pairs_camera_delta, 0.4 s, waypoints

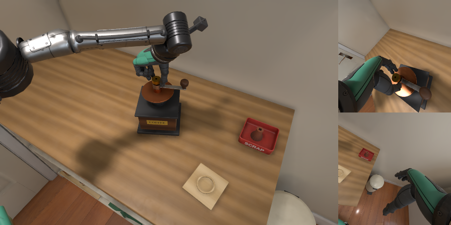R 253 183 226, 3 63 78, 70 -57 43, 96, tips 15 -12 123, 21 106 124, 4 106 125, -13 107 122, -28 104 102. L -39 -102 616, 4 62 78, 71 53 -46, 35, tips 15 -22 124, 23 -72 126, 6 -72 125, -10 -40 66, -22 -39 60. Base. Camera 1429, -3 -63 -78

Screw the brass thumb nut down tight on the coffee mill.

R: position x=+0 y=+0 z=+0 | L: position x=+1 y=+1 z=+1 rotation rx=-2.1 ry=-30.3 rz=-36.2 grip=+1 thumb thumb_x=+0 thumb_y=+1 thumb_z=+0 index index_x=+0 index_y=+0 index_z=+0 middle middle_x=+0 middle_y=-1 middle_z=+0 ring ring_x=+0 ring_y=+0 ring_z=-1 little little_x=+0 little_y=+0 little_z=+0 | base forward=+0 left=+0 turn_left=+0.0
